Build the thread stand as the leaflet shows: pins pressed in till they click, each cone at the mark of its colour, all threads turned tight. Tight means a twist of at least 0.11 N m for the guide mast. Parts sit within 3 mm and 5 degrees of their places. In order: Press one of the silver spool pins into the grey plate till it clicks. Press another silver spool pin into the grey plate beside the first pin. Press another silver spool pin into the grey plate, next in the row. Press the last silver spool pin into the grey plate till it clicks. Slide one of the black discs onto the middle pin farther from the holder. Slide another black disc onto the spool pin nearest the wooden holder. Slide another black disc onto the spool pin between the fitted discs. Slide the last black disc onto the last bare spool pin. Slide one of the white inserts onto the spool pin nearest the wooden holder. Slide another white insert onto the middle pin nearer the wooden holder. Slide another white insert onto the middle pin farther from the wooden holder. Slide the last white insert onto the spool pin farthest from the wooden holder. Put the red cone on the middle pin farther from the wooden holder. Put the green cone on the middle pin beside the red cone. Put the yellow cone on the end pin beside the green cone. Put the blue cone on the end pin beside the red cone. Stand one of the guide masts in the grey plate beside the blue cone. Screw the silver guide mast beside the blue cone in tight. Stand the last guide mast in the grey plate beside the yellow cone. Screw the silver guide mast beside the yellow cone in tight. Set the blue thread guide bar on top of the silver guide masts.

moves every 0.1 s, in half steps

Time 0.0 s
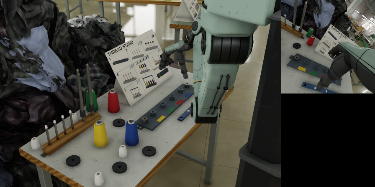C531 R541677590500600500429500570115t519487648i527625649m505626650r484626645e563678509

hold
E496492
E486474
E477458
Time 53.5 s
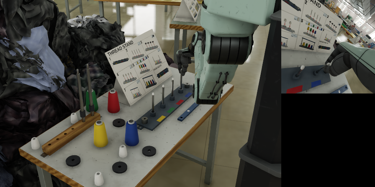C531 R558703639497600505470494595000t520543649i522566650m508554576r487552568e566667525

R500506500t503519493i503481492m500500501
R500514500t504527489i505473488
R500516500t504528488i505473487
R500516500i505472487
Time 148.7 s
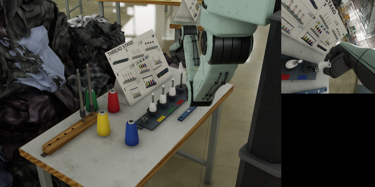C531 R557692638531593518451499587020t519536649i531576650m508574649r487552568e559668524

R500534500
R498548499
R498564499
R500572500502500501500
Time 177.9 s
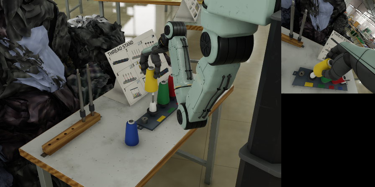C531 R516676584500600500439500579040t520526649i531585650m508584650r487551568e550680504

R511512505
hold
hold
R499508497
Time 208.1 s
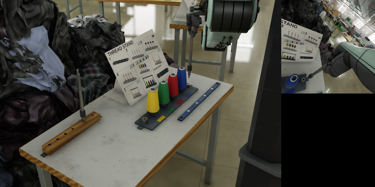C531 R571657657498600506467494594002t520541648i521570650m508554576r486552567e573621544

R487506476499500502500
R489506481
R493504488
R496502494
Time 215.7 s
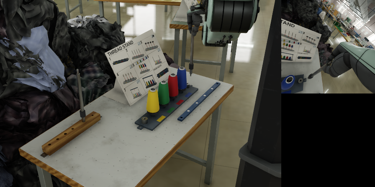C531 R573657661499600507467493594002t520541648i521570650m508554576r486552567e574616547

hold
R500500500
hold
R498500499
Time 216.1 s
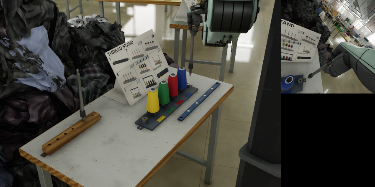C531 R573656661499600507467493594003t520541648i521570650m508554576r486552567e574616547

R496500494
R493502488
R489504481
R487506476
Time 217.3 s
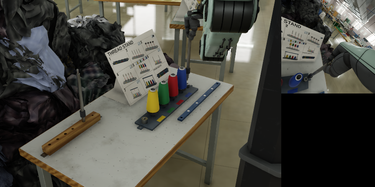C531 R568659653499600508468492594003t520541648i521570650m508554576r486552567e571628540

R499504497
R499508497
R499508497
R501508498
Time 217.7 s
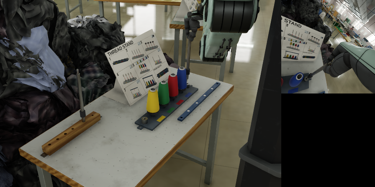C531 R568661653499600508468492594003t520541648i521570650m508554576r486552567e571629539

R501508498
R501510498
R500510500
R498510499
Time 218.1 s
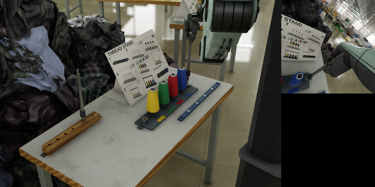C531 R568663653499600508468492594003t520541648i521570650m508554576r486552567e571629539

R498508499
R500508500
R501500498
hold
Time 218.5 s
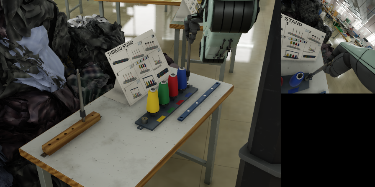C531 R568663652499600508468492594003t520541648i521570650m508554576r486552567e571629538

R500500500
hold
hold
hold
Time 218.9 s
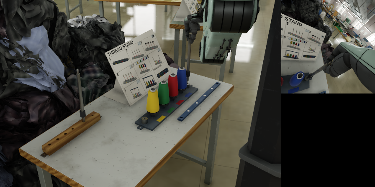C531 R568663652499600508468492594002t520541648i521570650m508554576r486552567e571630538

R499490497
R501480498
R503472504
R506470512
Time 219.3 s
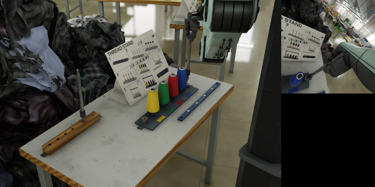C531 R568660653499600508468492594002t520541648i521570650m508554576r486552567e572629539

R511476523
R517484535
R518490533
R513494524
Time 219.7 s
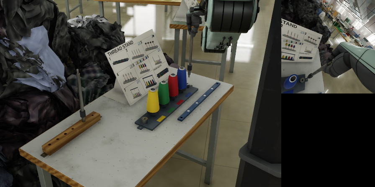C531 R572657659499600508468492594002t520541648i521570650m508554576r486552567e574620544

hold
hold
hold
hold
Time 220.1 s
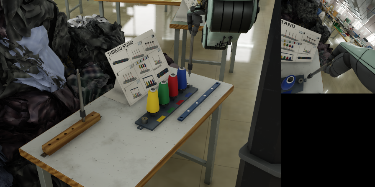C531 R572656660499600508468492594002t520541648i521570650m508554576r486552567e574619545

R499500497
R495502491
R490504484
R486506478
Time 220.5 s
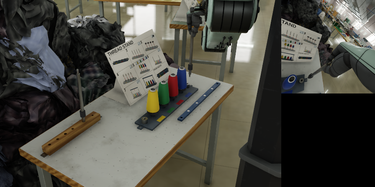C531 R571657658499600508468492594002t520541648i521570650m508554576r486552567e573621544

R486506478
R488506479498500499500
R491506482
R493504488
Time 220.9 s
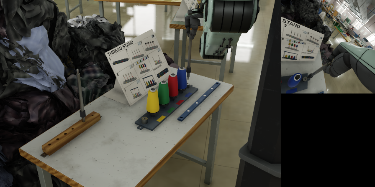C531 R569659654499600508468492594002t520541648i521570650m508554576r486552567e572627540

Rt503513496i503486495
hold
hold
R500500500
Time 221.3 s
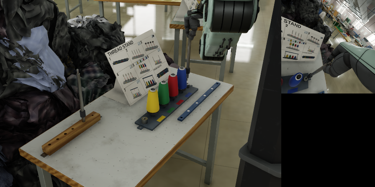C531 R568659653499600508468493594003t521541648i523570650m508554576r486552567e571627540

R501504498
R499508497
R499510497
R501508498
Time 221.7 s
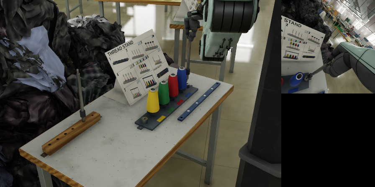C531 R568661653499600507468493594003t521541648i523570650m508554576r486552567e571628539

R501508498
R501508498
R500508500
R500508500
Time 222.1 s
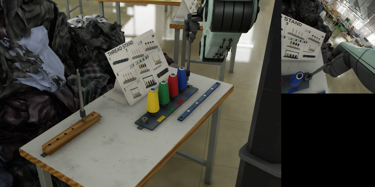C531 R568663653499600507468493594003t521541648i523570650m508554576r486552567e571629539

R498508499
R500508500
R500512500
R499514502
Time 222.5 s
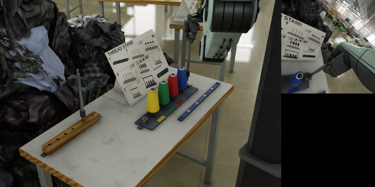C531 R568664653499600508468492594002t521541648i523570650m508554576r486552567e571629539

R499500497
hold
R500502500
hold
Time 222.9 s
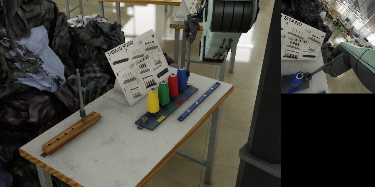C531 R568663653499600508468493594002t521541648i523570650m508554576r486552567e571629539

hold
hold
R501492498
R501482498
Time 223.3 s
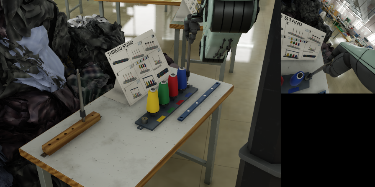C531 R568663653499600508468493594003t521541648i523570650m508554576r486552567e571629539

R503472504
R506468512
R511474523
R517484535
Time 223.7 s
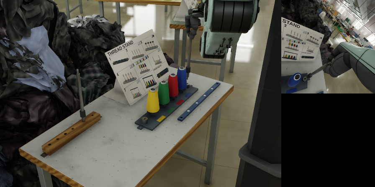C531 R570658655499600507468493594003t521541648i523570650m508554576r486552567e572625542

R517490535
R511494523
R505496509
R502496501
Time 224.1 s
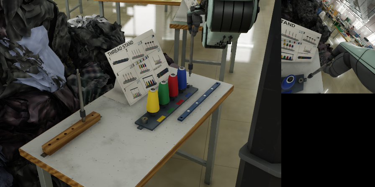C531 R572657660499600507467493594003t521541648i523570650m508554576r486552567e574618546

hold
hold
R497502496
R494504493
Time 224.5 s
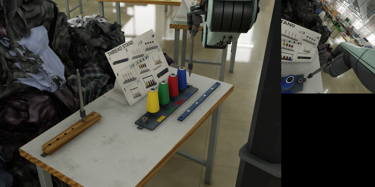C531 R572656660499600508468493594003t521541648i523570650m508554576r486552567e574618546

R493506488
R490506484
R491510482
R491510482
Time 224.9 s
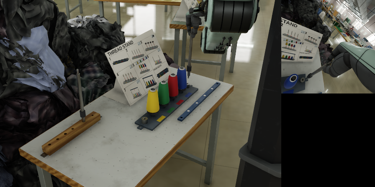C531 R571658657499600508468493594003t521541648i523570650m508554576r486552567e573623543

R491510482
R491508482
R492506485
R495504491
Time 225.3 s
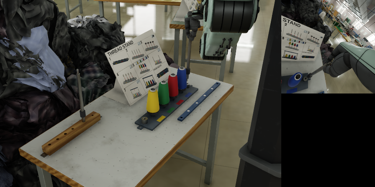C531 R569660654499600508468492594003t521541648i523570650m508554576r486552567e572627540

R498502495
hold
hold
hold
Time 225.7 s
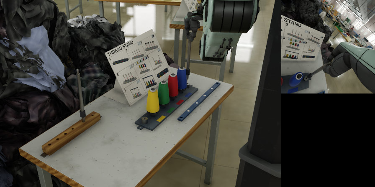C531 R568661653499600508468493594003t521541648i523570650m508554576r486552567e571628539

hold
hold
hold
hold
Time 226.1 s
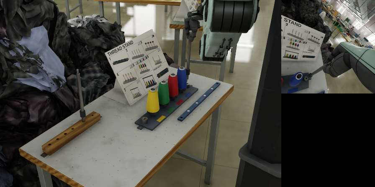C531 R568661653499600508468493594003t521541648i523570650m508554576r486552567e571628540

hold
hold
hold
hold
hold
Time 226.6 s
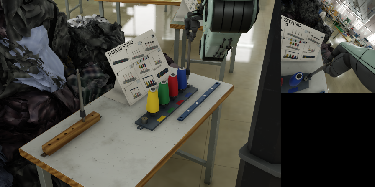C531 R568661653499600508468493594003t521541648i523570650m508554576r486552567e571628540

R500500500
R501502498
hold
R501502498
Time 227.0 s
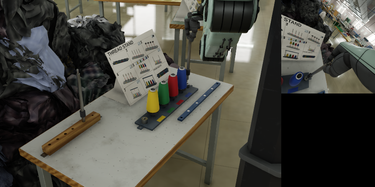C531 R569661653499600508468493594003t521541648i523570650m508554576r486552567e572628539

hold
R501502498
hold
R501500498
R501500498
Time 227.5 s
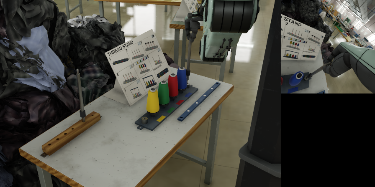C531 R569662653499600508468493594003t521541648i523570650m508554576r486552567e572628539

hold
hold
hold
R500500500
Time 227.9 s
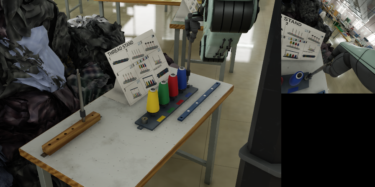C531 R569662653499600508468493594003t521541648i523570650m508554576r486552567e572629539

R500504500
R498508499
R499510497
R498508499
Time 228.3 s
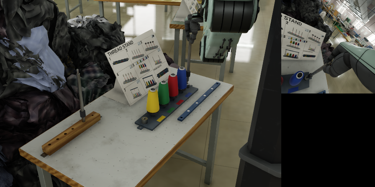C531 R569664653499600508468493594003t521541648i523570650m508554576r486552567e572629539

R499508502
R497508501
R497508501
R499508502
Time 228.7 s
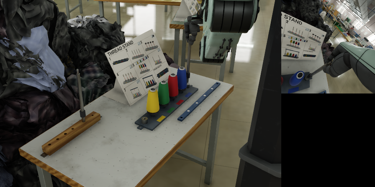C531 R568666653499600507468493594003t521541648i523570650m508554576r486552567e571629539

R500508500
R500504500
hold
hold
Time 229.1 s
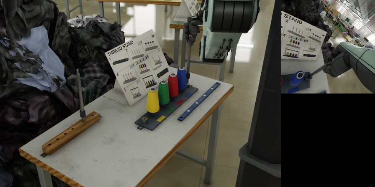C531 R568667653499600508468493594003t521540648i523570650m508554576r486552567e571629539

R497504501494500499500t503513496i501486495
R497504501487500498500
R497502501489500499500
hold
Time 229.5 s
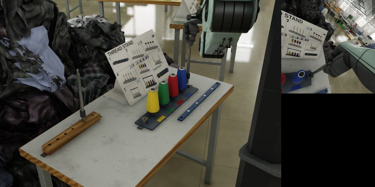C531 R568667653500600501468499595003t521540648i522569650m508554576r486552567e571625541

hold
Rt501512496i502488496m500500501r500500501
Rt500500499i500500499m500500502r500499502
Rt500495500i500505500m500500503r500499503
